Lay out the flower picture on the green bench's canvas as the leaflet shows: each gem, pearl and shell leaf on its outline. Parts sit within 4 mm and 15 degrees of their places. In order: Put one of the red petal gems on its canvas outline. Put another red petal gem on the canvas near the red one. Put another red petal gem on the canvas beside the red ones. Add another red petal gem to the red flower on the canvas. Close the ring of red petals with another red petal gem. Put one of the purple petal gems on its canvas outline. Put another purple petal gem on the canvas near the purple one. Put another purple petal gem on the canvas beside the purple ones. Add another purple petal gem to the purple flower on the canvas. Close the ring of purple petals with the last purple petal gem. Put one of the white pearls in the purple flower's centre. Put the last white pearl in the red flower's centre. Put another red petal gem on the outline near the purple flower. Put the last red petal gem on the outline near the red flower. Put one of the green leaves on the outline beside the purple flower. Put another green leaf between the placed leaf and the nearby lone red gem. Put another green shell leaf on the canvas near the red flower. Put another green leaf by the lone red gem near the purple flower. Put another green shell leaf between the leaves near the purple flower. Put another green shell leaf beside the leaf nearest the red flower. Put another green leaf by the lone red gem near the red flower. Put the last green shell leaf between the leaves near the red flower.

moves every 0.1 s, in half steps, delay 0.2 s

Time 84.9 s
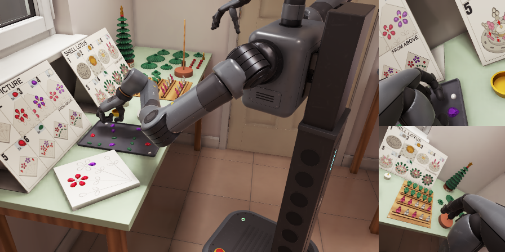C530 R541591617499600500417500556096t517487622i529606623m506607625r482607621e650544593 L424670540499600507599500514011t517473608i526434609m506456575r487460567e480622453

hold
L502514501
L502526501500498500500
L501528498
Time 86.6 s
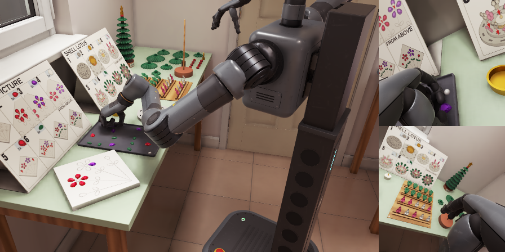C530 R541591616499600500417500556096t517487622i529606623m506607625r482607621e650544593 L424675540498600507599500517004t517469607i525440609m506456575r487460567e482625455

Lr500500497
Lt501497499i500504499m500500497
Lm500500497r500500497
Lm500500497r500500497
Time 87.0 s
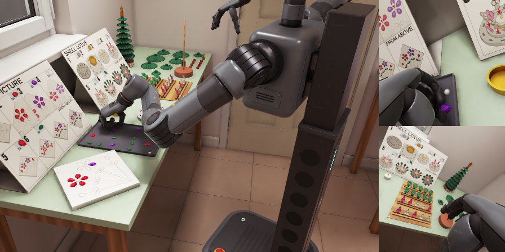C530 R541591616499600500417500556096t517487622i529606623m506607625r482607621e650544593 L424676540498600507599500517004t517469607i525441609m506456572r487460564e482625455

Lm500500497
Lm500500497r500500497
L501502498
L501498498m500500497r500499498
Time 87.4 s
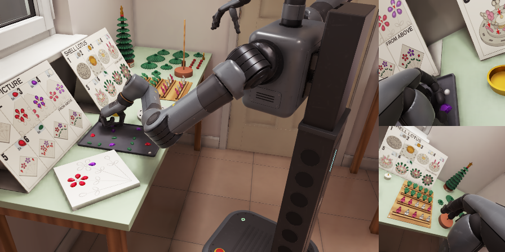C530 R541591616499600500417500556096t517487622i529606623m506607625r482607621e650544593 L424676540498600507599501517004t517469607i525441609m506456569r487460561e482625455

L500490500
L500482500
L500476496
L499476487500502500500m500499500r500499499
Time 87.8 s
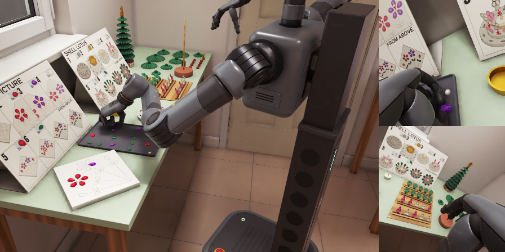C530 R541591616499600500417500556096t517487622i529606623m506607625r482607621e650544593 L424674540499600507599500517004t517469607i525441609m506456566r487459559e482625455

L496478473498504499500
L493480460498506499500e496484459
L488484442500508500500e499480440
L486490426500510500500e507478423
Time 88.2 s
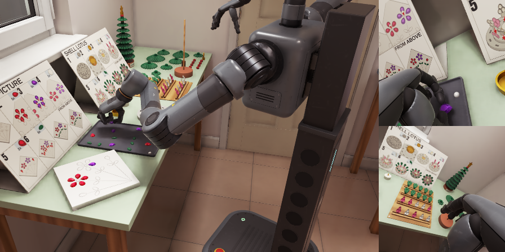C530 R541591616499600500417500556096t517487622i529606623m506607625r482607621e650544593 L424670537499600507599500515004t517469607i525441609m506455565r487458558e481623452

L486496415500512500500e514476416
L483498408500512500500e517470411
L483500405501512498500e521464411
L483498405501514498500e525458416
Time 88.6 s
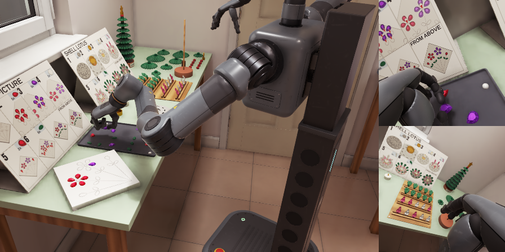C530 R541591616499600500417500556096t517487622i529606623m506607625r482607621e650544593 L421668519499600507600500507004t517469607i525441609m506455565r487458558e482619436

L483500405500514500500e527450422
L483500405500512500500
L484500406500512500500
L483500405500514500500
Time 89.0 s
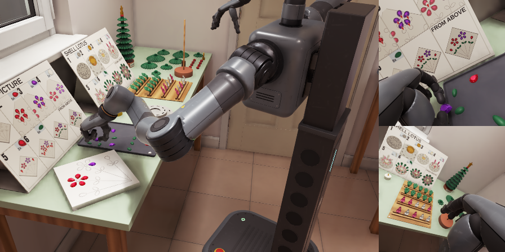C530 R541591616499600500417500556096t517487622i529606623m506607625r482607621e650544593 L417668499500600507600500497004t517469607i525441609m506455565r487458558e488609418

L483500405500514500500
L483500408500512500500e522428459
L485500416500510500500
L486500429500508500500
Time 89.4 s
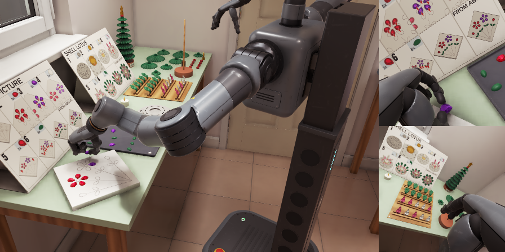C530 R541591616499600500417500556096t517487622i529606623m506607625r482607621e650544593 L414668478501600507599500487004t517469607i525441609m506455565r487458558e494597405

L490500453500506500500
L496500473500504500500
L499500487
hold
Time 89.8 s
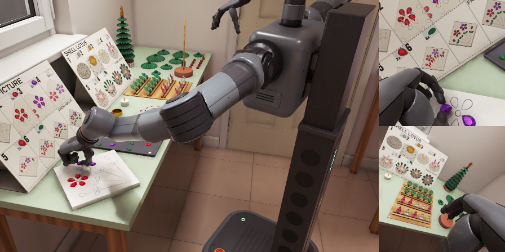C530 R541591616499600500417500556096t517487622i529606623m506607625r482607621e650544593 L412667465501600507598500481004t517469607i525441609m506455565r487458558e497585401

hold
L500510500
L500520500
L500520500
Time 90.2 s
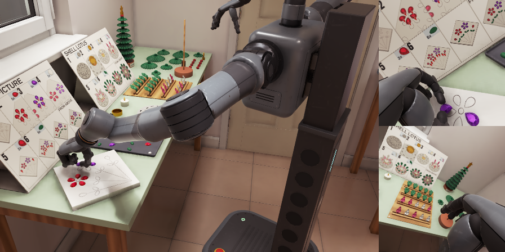C530 R541591616499600500417500556096t517487622i529606623m506607625r482607621e650544593 L412667464501600507598500481004t517469607i525441609m506455565r487458558e498584400

L500512500
L498508499t500497499i500504498
L500506500
hold
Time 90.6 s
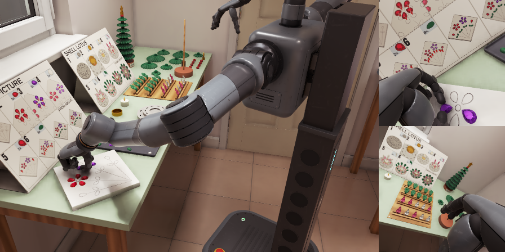C530 R541591616499600500417500556096t517487622i529606623m506607625r482607621e650544593 L412671464501600507598500481004t517469607i525441609m506455565r487458558e498587401

L500500500
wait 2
L500500500t500498500i500502499
Lt501500500i500501500
Lt500501500i500499500
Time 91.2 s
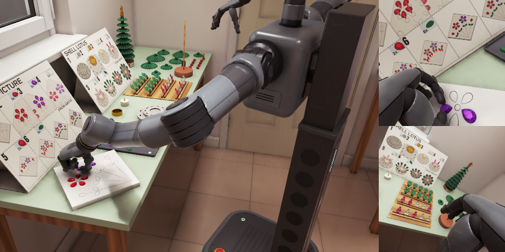C530 R541591616499600500417500556096t517487622i529606623m506607625r482607621e650544593 L412672464501600507598500481004t517469607i525441609m506455565r487458558e498588401

Lt500502500i500498500
Lt499503500i500497500
Lt500504500i501495500m500500501r500500501
hold
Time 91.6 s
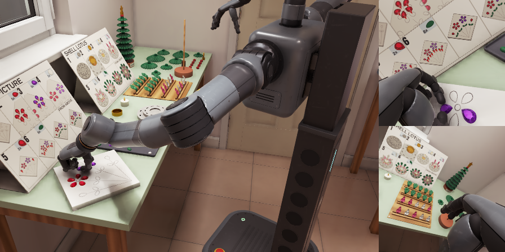C530 R541591616499600500417500556096t517487622i529606623m506607625r482607621e650544593 L411672464501600507598500481005t517470607i525441609m506455565r487458558e498588401

hold
L500498500t500499500m500501504r500501503
L500494500t500498500m500501509r500502508
L500486500i500502499m500501507r500502507
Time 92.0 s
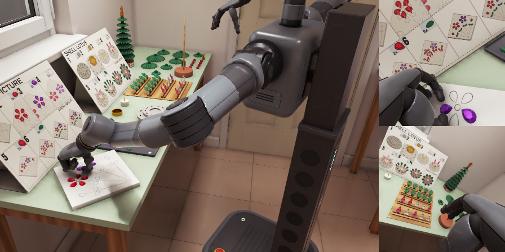C530 R541591616499600500417500556096t517487622i529606623m506607625r482607621e650544593 L412672464501600507598500481011t517474607i525436609m506455566r487458559e498588401

L502480501i500500499m500500505
L502472511500496500500t500499500i500499500
L508462529500490500500
L514466552500482500500
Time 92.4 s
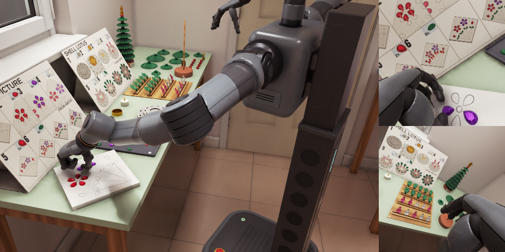C530 R541591616499600500417500556096t517487622i529606623m506607625r482607621e650544593 L412669464501600507598500481009t517472607i525437608m506456574r487460566e498586400

L519484577498478499500
L518496571498482499500
L508498539500492500500i500501500
L502500508
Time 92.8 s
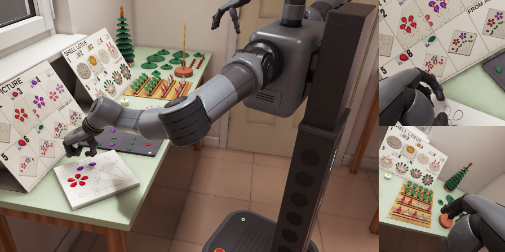C530 R541591616499600500417500556096t517487622i529606623m506607625r482607621e650544593 L414663474501600507600500493009t517472607i526435609m506456575r487460566e495590403

hold
hold
hold
L510500547500488500500t500501500i500498500
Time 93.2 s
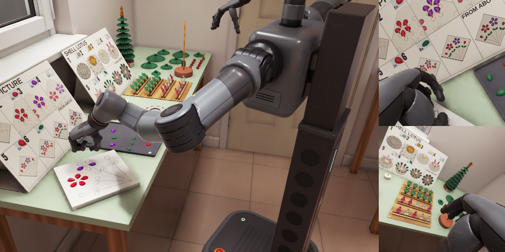C530 R541591616499600500417500556096t517487622i529606623m506607625r482607621e650544593 L415663479500600507600500496009t517472607i525436609m506456575r487460566e494594405

L521500592500478500500
L527500613500474500500i500499500e460578577
L527502613500474500500e461570589
L527508613500474500500e465568601
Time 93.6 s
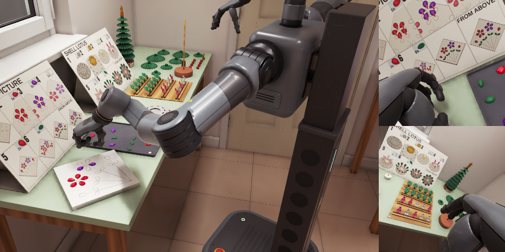C530 R541591616499600500417499556096t517487622i529606623m506607625r482607621e650544593 L417663489500600507600500505010t517472607i526435609m506456575r487460566e491602410

L528516611500476500500e472562610
L527520606500476500500e478552612
L524520596500476500500e485540607
L518520576500478500500e493528588
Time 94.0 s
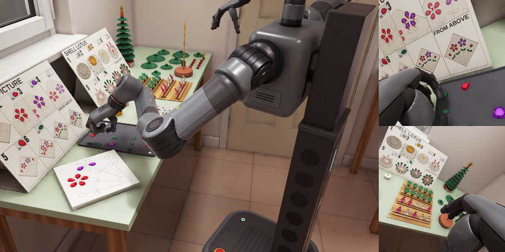C530 R541591616499600500417500556096t517487622i529606623m506607625r482607621e650544593 L423665513499600507597500524010t517472607i526435609m506456575r487460566e483617431

L513520554500484500500
L509512527500492500500
L503504507
hold
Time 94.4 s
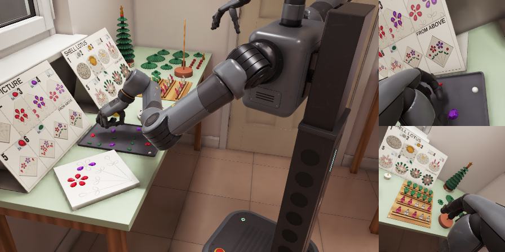C530 R541591617499600500417500556096t517487622i529606623m506607625r482607621e650544593 L427670530498600506592500539010t517472607i526435609m506456575r487460566e481623451

hold
hold
hold
L500514500500496500500
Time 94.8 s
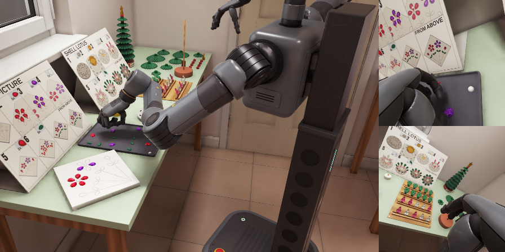C530 R541591616499600500417500556096t517487622i529606623m506607625r482607621e650544593 L427670531497600507592500540010t517472607i526435609m506456575r487460566e482624452

L500526500500494500500
L500528500500494500500
L500520500
L500514500
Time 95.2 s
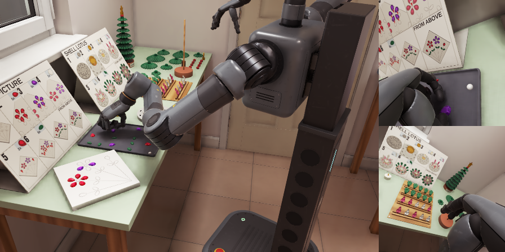C530 R541591616499600500417500556096t517487622i529606623m506607625r482607621e650544593 L427674531497600506591500542010t517472607i526435609m506456575r487460566e482625453

L500508500
hold
hold
Lt500498500i500502500
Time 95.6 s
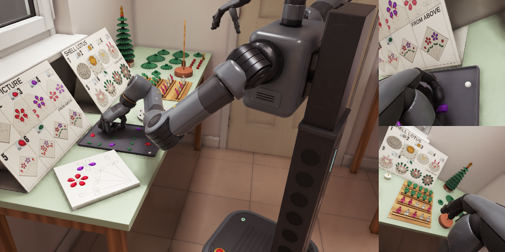C530 R541591616499600500417500556096t517487622i529606623m506607625r482607621e650544593 L427676531497600507590500543010t517472607i526435609m506456575r487460566e483626453

Lt500495500i499504500
hold
Li499504501
Li499504501
Lt500499501i499504501
L501506498t500502500i500501500
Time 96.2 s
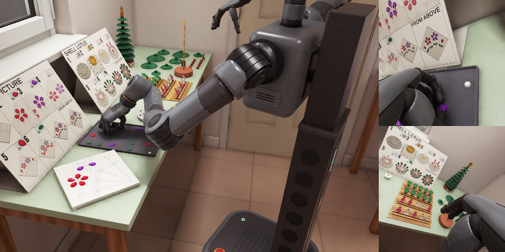C530 R541591616499600500417500556096t517487622i529606623m506607625r482607621e650544593 L427676531497600507590500543003t517468607i525440609m506456575r487460566e483626453

Lt501500499i500502498m500500498r500500498
Lt501499499i500502498m500500497r500500497
Lt501496499i500504499
Lt501497499m500500497r500500497
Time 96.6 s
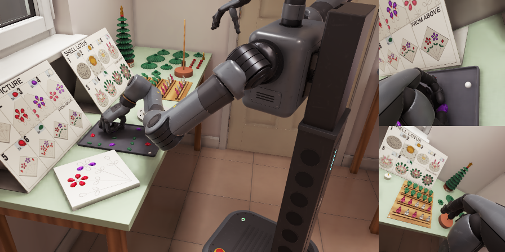C530 R541591616499600500417500556096t517487622i529606623m506607625r482607621e650544593 L427676531497600507590500543004t517469607i525441608m506456574r487460565e483626453

Lm500500497r500500497
hold
Lm500500497r500500497
L501502498
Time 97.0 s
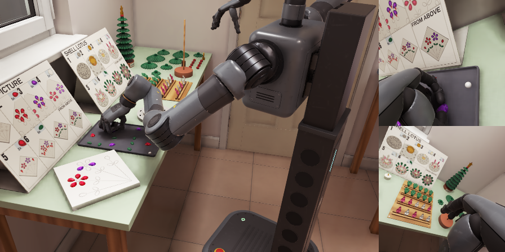C530 R541591616499600500417500556096t517487622i529606623m506607625r482607621e650544593 L427676531497600507590500543004t517469607i525441609m506456570r487460562e483626453

L501498498m500500497r500499498
L501492498
L501484498
L499476494t500496499m500499498r500499499
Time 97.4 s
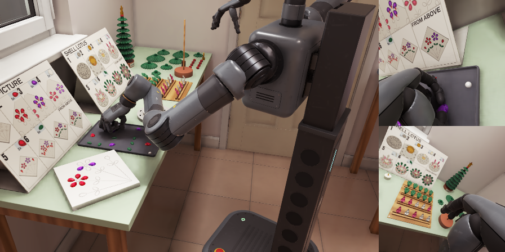C530 R541591616499600500417500556096t517487622i529606623m506607625r482607621e650544593 L427675531497600506590500543004t517469607i525441609m506456567r487459559e483626453

L498474489
L495478475500502500500
L491480459500504500500e497484457
L488484442500506500500
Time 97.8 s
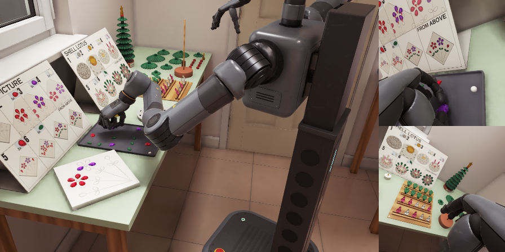C530 R541591616499600500417500556096t517487622i529606623m506607625r482607621e650544593 L427670530497600507590500543004t517469607i525441609m506455565r487458558e482625452

L484490425500508500500
L482496414500508500500
L480498406500508500500
L481500404500508500500e519462415
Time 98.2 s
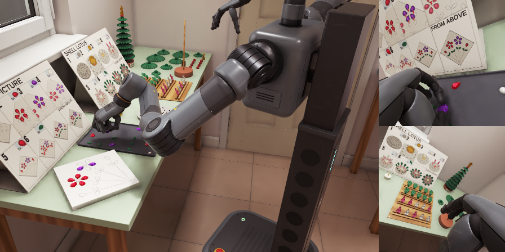C530 R541591616499600500417500556096t517487622i529606623m506607625r482607621e650544593 L424668516497600507592500538004t517469607i525441609m506455565r487458558e483621440

L480500402498508499500e523454417
L479500403500508500500e526452424
L480500406500508500500e528450430
L482500417500508500500e525452443
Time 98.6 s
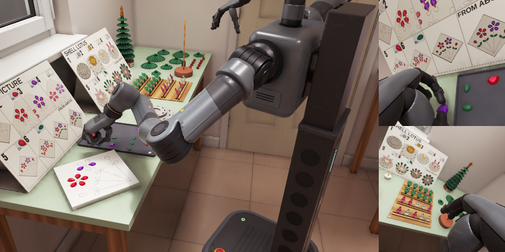C530 R541591616499600500417500556096t517487622i529606623m506607625r482607621e650544593 L420668495498600506594500533004t517469607i525441609m506455565r487458558e488614422

L483500430500506500500
L491500451500504500500
L494500472500502500500
L498500489
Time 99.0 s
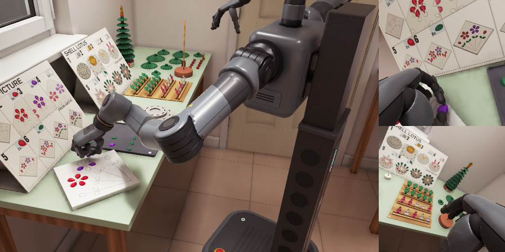C530 R541591616499600500417500556096t517487622i529606623m506607625r482607621e650544593 L416668477498600507596500528004t517469607i525441609m506455565r487458558e493604409

hold
hold
L498510499500502500500
L498518499500504500500
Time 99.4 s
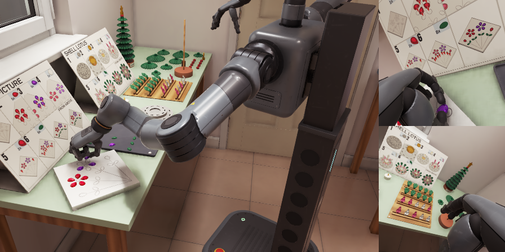C530 R541591616499600500417500556096t517487622i529606623m506607625r482607621e650544593 L416668475498600507596500527004t517469607i525441609m506455565r487458558e495601407

L498518499500504500500
L498514499
L500510500500502500500
L500506500
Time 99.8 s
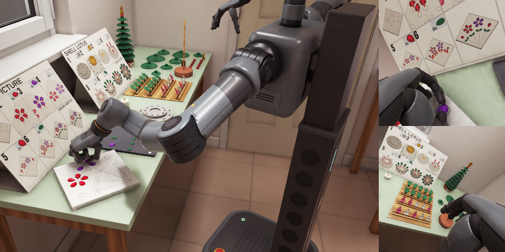C530 R541591616499600500417500556096t517487622i529606623m506607625r482607621e650544593 L415671475499600507597500525004t517469607i525441609m506455565r487458558e495603407

hold
hold
Lt501497499i500503498
Lt500499500i500501500
Lt500501500i500499500
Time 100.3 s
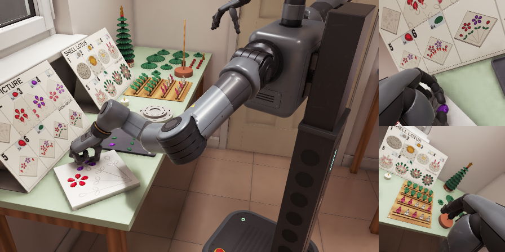C530 R541591616499600500417500556096t517487622i529606623m506607625r482607621e650544593 L415672475499600507597500524004t517469607i525441609m506455565r487458558e495603407

Lt500502500i500498500
Lt500503500i500497500
Lt500503500i500497500
Li500497500
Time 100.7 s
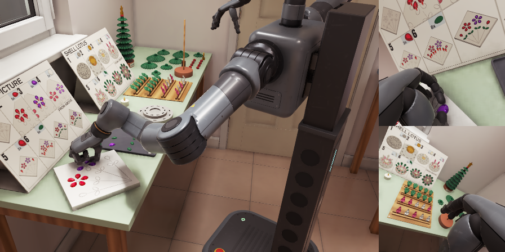C530 R541591616499600500417500556096t517487622i529606623m506607625r482607621e650544593 L415672475499600507597500524005t517470607i525441609m506455565r487458558e495603407

hold
hold
L500496500
L502490501
L502484501t500499500i500499500m500501503r500501503
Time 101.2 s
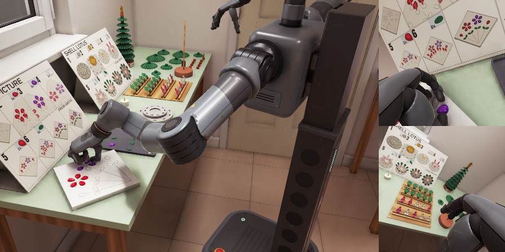C530 R541591616499600500417500556096t517487622i529606623m506607625r482607621e650544593 L415672475499600507597500524009t517472607i525437609m506455565r487458558e495603407

L502478501500502500500m500500506r500501505
L510468511498512499500m500500506r500501505
L516460523499524497500m500500506r500501505
L527474539500532496500m500501504r500501504
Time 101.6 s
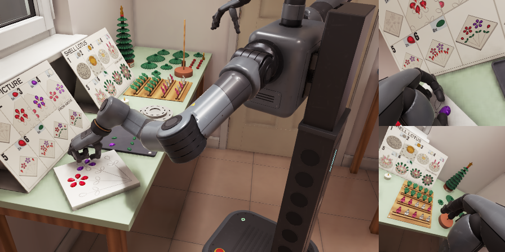C530 R541591616499600500417500556096t517487622i529606623m506607625r482607621e650544593 L416669475499600507597500524009t517472607i525436609m506456568r487459560e495602406

L533490548499534494500r500500503e492482502
L522498533498522496500m500500502
hold
L502502501
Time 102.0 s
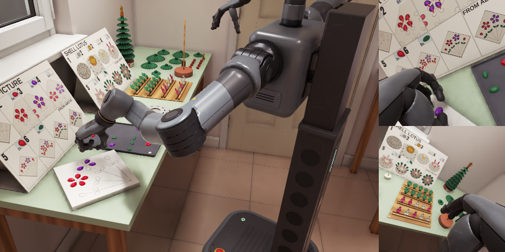C530 R541591616499600500417500556096t517487622i529606623m506607625r482607621e650544593 L421663482503600506600497503009t517472607i526436609m506456574r487460566e494596405

hold
L502500504500504500500t500503500i500497500
L519500526498518499500t501509501i501491500
L536500552498532496500t500513502i501487500
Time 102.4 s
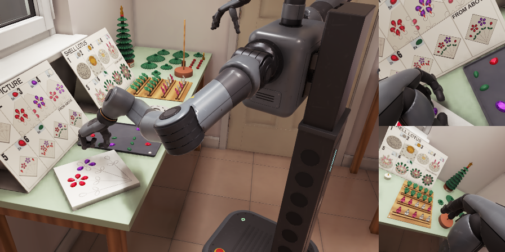C530 R541591616499600500417500556096t517487622i529606623m506607625r482607621e650544593 L422663484503600505600497499009t517472607i526436609m506456575r487460566e494596406

L546498565498538496500t500515507i501484507
L546500565498540496500t500516513i501483515
L546500565498540496500t500515513i501490513
L546498565496540495500
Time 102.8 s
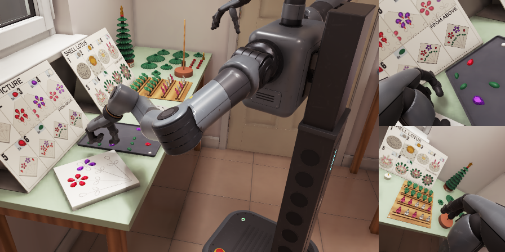C530 R541591616499600500417500556096t517487622i529606623m506607625r482607621e650544593 L427663491506600503598495483024t517482609i526425609m506456575r487460566e492597407

L546498565496540495500i500497502
L546500565498540496500i500497501
L546500565497540498500
L547500564495540497500
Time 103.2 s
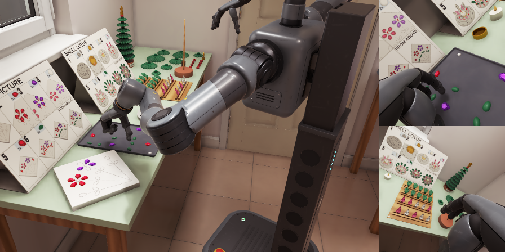C530 R541591616499600500417500556096t517487622i529606623m506607625r482607621e650544593 L438663508509600497587491451048t517499623i527411624m506456575r487460566e488601413

L544500562495540497500
L540500557497538498500
L531504544497532498500e479504532
L523506531497526498500
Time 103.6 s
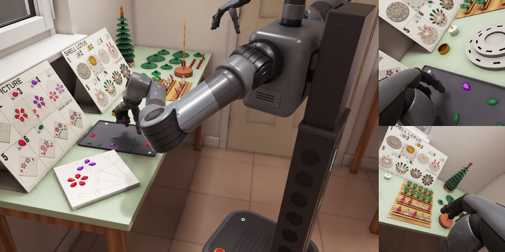C530 R541591616499600500417500556096t517487622i529606623m506607625r482607621e650544593 L448663522510599491568487428049t517499623i528409625m506456575r487460566e483605421

L511504516498514499500
hold
hold
hold
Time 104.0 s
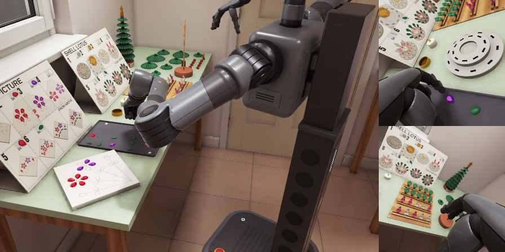C530 R541591616499600500417500556096t517487622i529606623m506607625r482607621e650544593 L453664529508599486553484417049t517499623i528409625m506456575r487460566e480606426

hold
L500510500
L500520500
L499520497
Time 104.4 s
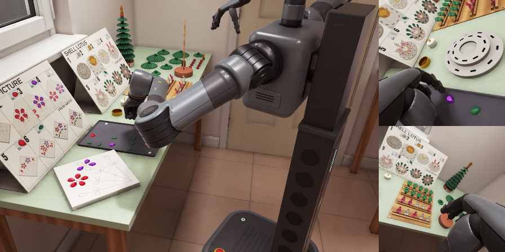C530 R541591616499600500417500556096t517487622i529606623m506607625r482607621e650544593 L453664529509599487553484417049t517499623i528409625m506456575r487460566e480606426

L499516497
L500510500
L502506501
hold
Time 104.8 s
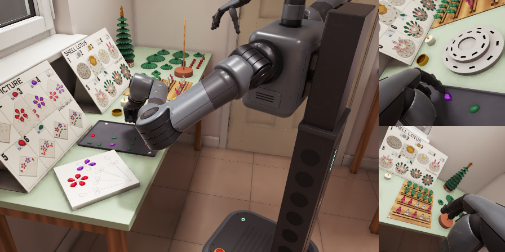C530 R541591616499600500417500556096t517487622i529606623m506607625r482607621e650544593 L453668528509599487553484417049t517499623i528409625m506456575r487460566e481607426

hold
L502500497
L504500493
L508498488
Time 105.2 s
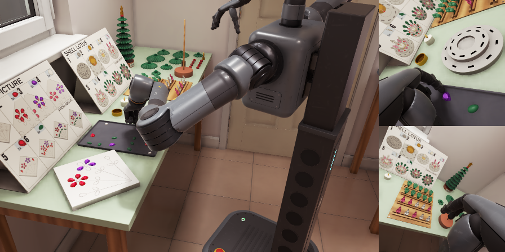C530 R541591616499600500417500556096t517487622i529606623m506607625r482607621e650544593 L453669529509599487553484417049t517499623i528409625m506456575r487460566e481608426

L511498483
L510500480
L511502483
L509502487
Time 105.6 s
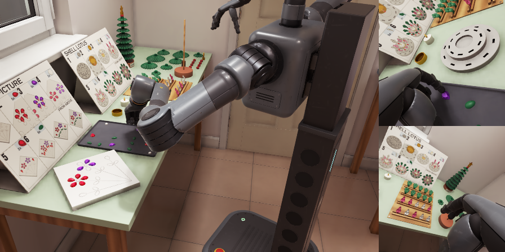C530 R541591616499600500417500556096t517487622i529606623m506607625r482607621e650544593 L454669526508599487553484417049t517499623i528409625m506456575r487460566e482607424

L507500490
hold
hold
L499494502
